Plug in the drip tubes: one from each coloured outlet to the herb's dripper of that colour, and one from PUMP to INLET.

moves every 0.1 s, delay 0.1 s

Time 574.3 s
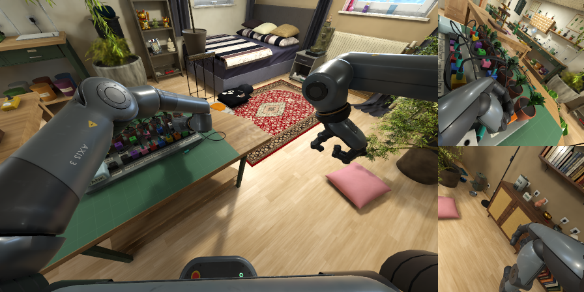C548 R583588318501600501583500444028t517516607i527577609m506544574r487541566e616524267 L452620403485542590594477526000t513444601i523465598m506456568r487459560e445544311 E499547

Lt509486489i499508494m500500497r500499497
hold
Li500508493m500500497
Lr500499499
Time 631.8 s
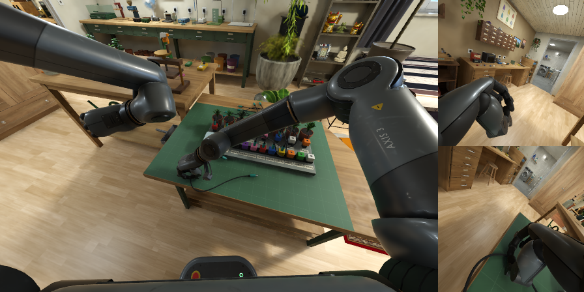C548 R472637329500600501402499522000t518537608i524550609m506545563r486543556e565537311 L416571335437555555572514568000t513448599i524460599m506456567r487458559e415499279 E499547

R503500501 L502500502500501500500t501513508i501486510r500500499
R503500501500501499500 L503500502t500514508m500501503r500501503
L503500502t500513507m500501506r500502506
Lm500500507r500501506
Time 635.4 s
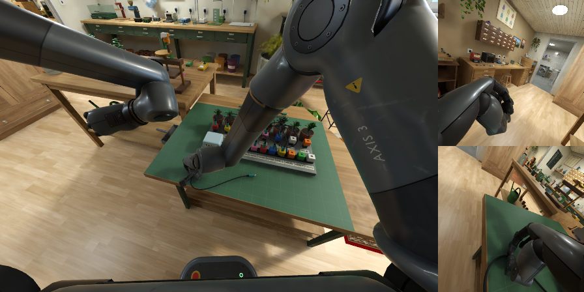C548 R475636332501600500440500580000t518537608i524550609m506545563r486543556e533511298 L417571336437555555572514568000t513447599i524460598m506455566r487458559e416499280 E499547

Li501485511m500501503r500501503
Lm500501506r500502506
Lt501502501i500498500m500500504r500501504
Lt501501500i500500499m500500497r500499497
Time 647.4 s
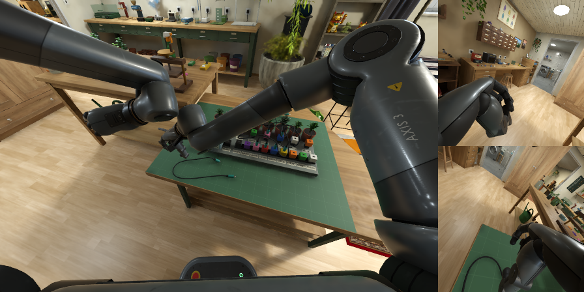C548 R459616345501600500419501559032t517513609i527579610m506544575r487541567e556525308 L417571336437555555572514568000t513448599i524459599m506456567r487459559e415499279 E499547

Lt500513508i501486510m500499498 B482499555
Lt500513508m500500503r500501503 B478499563
Lt500512506m500501506r500501506 B476498568
L501500499t501505502i501496502m500501505 B474498574
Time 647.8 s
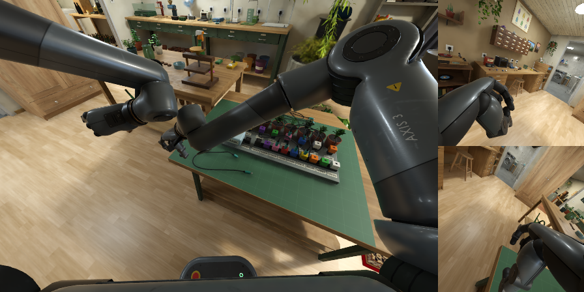C548 R459616345501600500419501559032t517513609i527579610m506544575r487541567e556525308 L416571336437555555572514568000t513459607i525447609m506456569r487459560e415499279 E499547

Lt502494497i500506496m500500502r500500502 B474498575
R499499499 L499500499t505482489i499517488m500500499r500500499 B474498573
Lt507475481i499522480m500500497r500500497 B476498569
Lt506480485i499517484m500500497 B478498562
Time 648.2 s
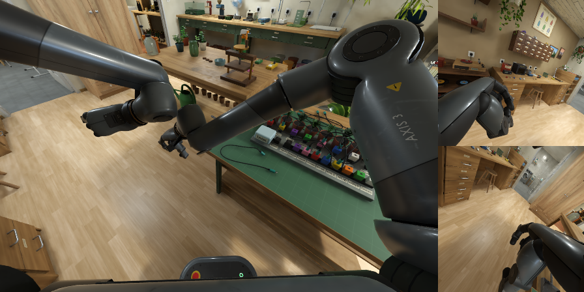C548 R459615345501600500419501559032t517513609i527579610m506544575r487541567e556525309 L416571336438555555572514568000t513449601i524457601m506456569r487459561e416499280 E499547

Lt501511507i501489508m500500497r500500497 B481499552
Lt500514508i501485511m500500499r500499500 B485499541
R502500501 L502499501m500500503r500500503 B489499530
L502500502t500509504i500492504m500500505r500500505 B494499517
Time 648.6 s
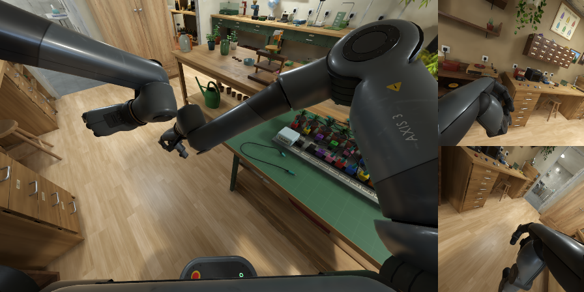C548 R459615345501600501419501559032t517513609i527579610m506544575r487541567e557525309 L416571336438555555572514568000t512454604i524452606m506456567r487459560e416499282 E499547

R502501501 L502500502t501499499i500501498m500500498r500499498
Lt503488493i499512492m500500497r500500497
Lt506478485i499520484r500500497
Lt507478484i499519484m500500497r500499497
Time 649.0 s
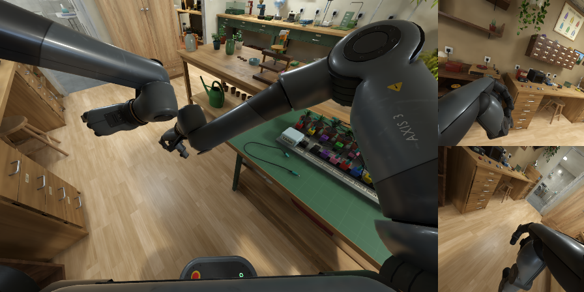C548 R459616345501600500419501559032t517513609i527579610m506544575r487541567e556525308 L417570336437555555572514568000t513453602i524454604m506456567r487459559e415499280 E499547

Lt505486491i499512491r500499497
Lt500514508i501486510m500500499r500499499
Lm500501503r500501504
Lt500513507m500501506r500502506
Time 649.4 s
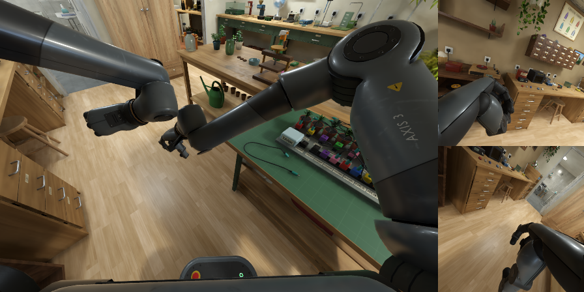C548 R459616345501600500419501559032t517513609i527579610m506544575r487541567e556525309 L417570336437555555572514568000t513453603i524453605m506456566r487458558e416499280 E499547

Lt501503501i500497501
Lt502496498i500504497m500499499r500500499
R501499500501498500500t500506499i500495499 Lt504484491i499514490m500499498r500499498
R502497500504494500500t500511499i499490499 Lt506481488i499517487m500500497r500500497
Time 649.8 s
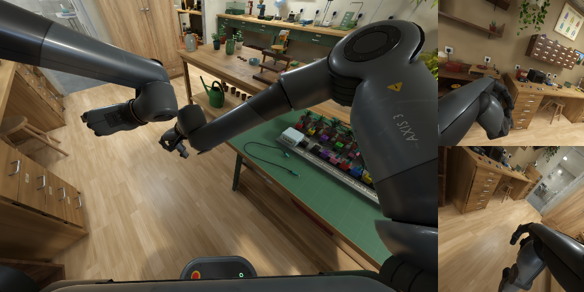C548 R459615345501600501419500558030t517514609i527578610m506544575r487541567e556525309 L417570336437555555572514568000t513455604i524451606m506456568r487459561e416499280 E499547

R503494501506490501500t500502500i500499500 Lt504487492i499511492m500500497r500499497
R505493501508487501500t500505499i500496498m500500498r500500498 Lt501507504i500493504
R506492501510486501500t500501499i500495499m500501500r500499500 Lt500513507i501488508m500500499r500499500
R506492501510485501500t500503500i500495500 Lm500500504r500501504
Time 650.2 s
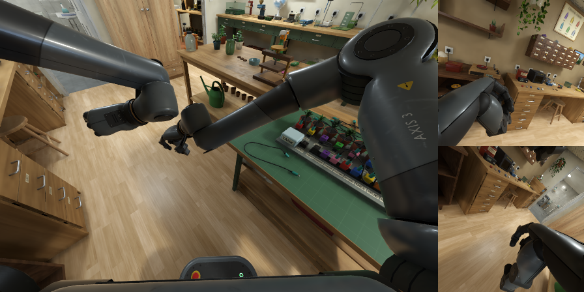C548 R461612346499599513410494542019t517521608i526571608m506544574r487540566e561525308 L417570336437555555572514568000t513453603i524453605m506456566r487458558e416499280 E499547

R506492501510484501500t500502500i500497501m500500501r500500501 Lt501507503i501494503m500500503r500501503
R507493500510484501500t500503500i500499500 Lt501498498i500502498
R507493500510485501500t500501499i500497499 Lt504485491i499514490
R507493500510485501500t500506498i499492497m500500497r500500497 Lt506476483i498521482m500500499r500500499
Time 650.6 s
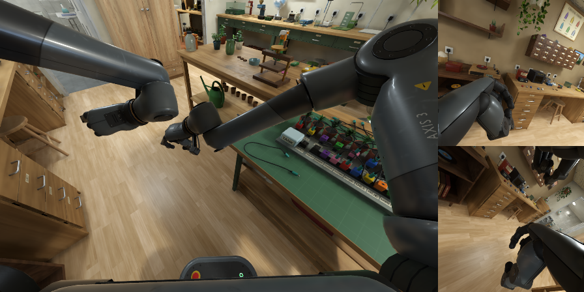C548 R464609347493596527402488518015t518524607i526567609m506544575r487540567e568525307 L417570336437555555572514568000t514456604i524450606m506456569r487459561e416499280 E499547

R507494499510485501500t500499500i500499500m500499500r500500499 Lm500500497r500500497
R507494499510485501500t499500501i500503501m500500501r500500501 Lt505488492i499510492
R508494500510485500500t500499501 Lt501514509i501486511m500500499r500499499
R508495499510485500500r500500501 Lt500514509i501485511m500501503r500500503
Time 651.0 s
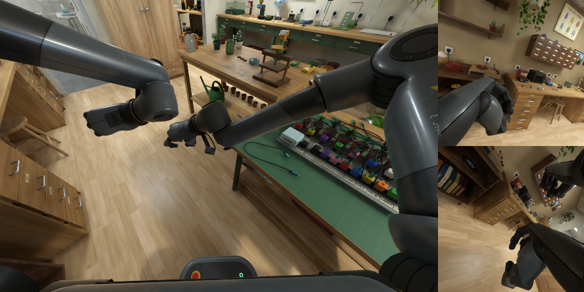C548 R466606347485591539401487493014t517525608i526567609m506544575r487540567e573525306 L417570336437555555572514568000t513449600i524458601m506455566r487459558e415499280 E499547

R508495498510485500500 Lt500513507m500501505r500501505
R508495498510485500500 Lm500501506r500501506
R508496498510485500500 Lt501502500i500499500m500500501r500500501
R509497498510485500500 Lt502489494i499510493m500500498
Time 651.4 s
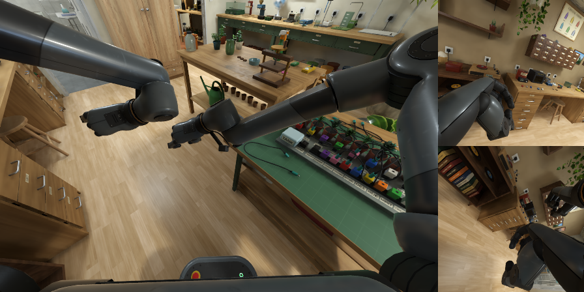C548 R470604346475584549406490469014t517525608i526568609m506544575r487540567e578525304 L417570336437555555572514568000t513461607i525446609m506456572r487459564e415499280 E499547

R509497498511485500500 Lt506479486i499519484r500500497
R509497498511485499500 Lt507475481i499522480m500500497r500500497
R509498498511485499500 Lt506483488i499515487m500500497
R509498498511486498500 Lt501513508i501487510m500500497r500500497
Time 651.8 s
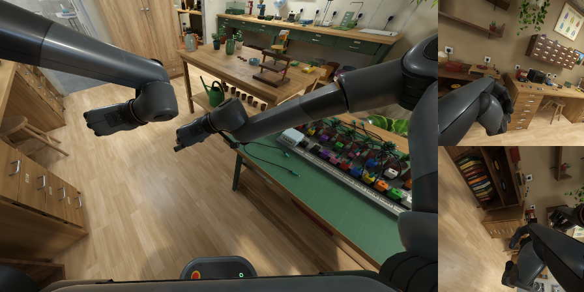C548 R473602346464575555415499447014t518525608i526568609m506544575r487540567e582524302 L417570336437555555572514568000t513447599i524461598m506455568r487459560e415499280 E499547

R510500498510486498500 Lt500514508m500501500r500499500
R510499498510485498500 Lm500501504r500500503
R511500498511485498500 Lt500508504i500492504m500500506r500500505
R510500497511486497500 Lt501500500i500500499m500499498r500499498
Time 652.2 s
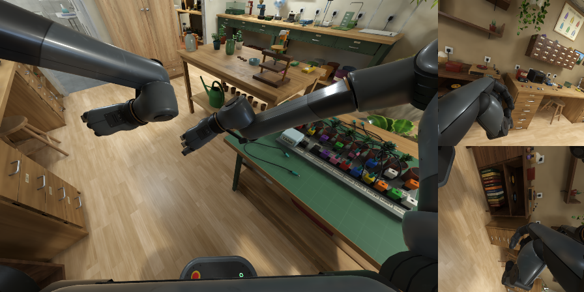C548 R477602345454568558429511430014t518525608i526568609m506544575r487540567e584523301 L417570336437555555572514568000t513460607i524447609m506457571r487459562e416499280 E499547

R510501497510486497500 Lt503489494i499510493m500500497r500499498
R511501498510485497500 Lt506479486i499519485m500500497r500500497
R511502498511485497500 Lt506477483i498520482m500500497r500500498
R511502498511486496500 Lt505485490i499514489r500499497
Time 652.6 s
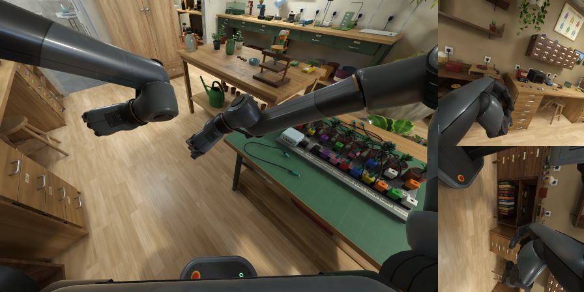C548 R482602344444561557447527420014t518525608i526568609m506544575r487540567e586522299 L417570336437555555572514568000t513448599i524459599m506456567r487458559e416499280 E499547

R512503497510486496500 Lt500513508i501487510r500499498
R512503497510486496500 Lt500514509m500501502r500501502
R512503498510485495500 Lt500513507i501487508m500501505r500502506
R512504499510485495500 Lm500500507r500502507
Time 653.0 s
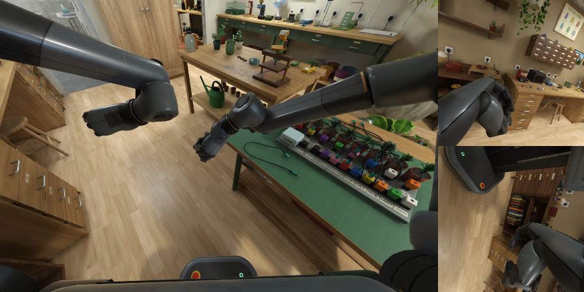C548 R487603342436556553468543416014t518525608i526568609m506544575r487540567e587520298 L417570336437555555572514568000t512457606i524449608m506457568r487459560e415499280 E499547

R512505499510485495500 Lt501502500i500499499m500500502r500500502
R513505498509485494500 Lt503489494i499510493
R513504498509486494500 Lt506479486i499520485m500500498r500499498
R513505499509486494500 Lt507475482i499522481m500500497r500500497
